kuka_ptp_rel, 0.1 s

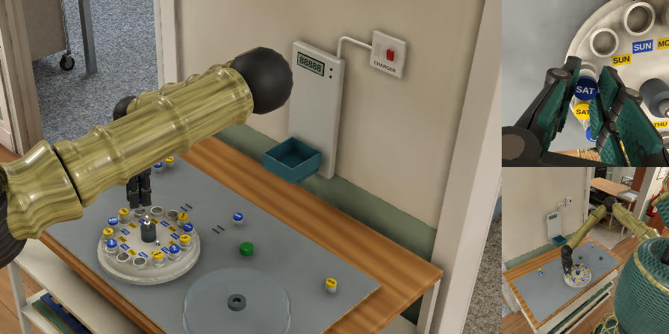R joints 102 22 55 111 -89 -57 -62, 628 13 106, 0 0 -100, -55 -83 0, 21. Torso joints 703. Base. Camera -396 -1066 1243, 66 48 -58, 60 -80 2

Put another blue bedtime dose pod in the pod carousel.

PTP_REL {A1 -0.29, A2 -0.21, A3 -0.27, A4 -0.21, A5 -0.30, A6 0.31, A7 0.14}
GRIP(16.2)
